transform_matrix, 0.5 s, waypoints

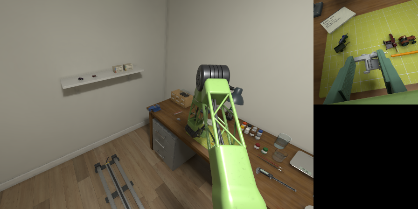R 939 -11 93, 61 -52 -60, -65 -76 0, 43. Base. Camera 28 214 906, 83 18 -53, 21 -98 0
matrix: 0.459 -0.647 0.609 0.939 -0.389 -0.762 -0.518 -0.011 0.799 0.001 -0.601 0.093; gripper: 0.043
base: 0.000 0.000 0.000

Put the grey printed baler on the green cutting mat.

matrix: 0.452 -0.661 0.599 0.943 -0.397 -0.750 -0.529 -0.008 0.799 0.001 -0.602 0.086; gripper: 0.033
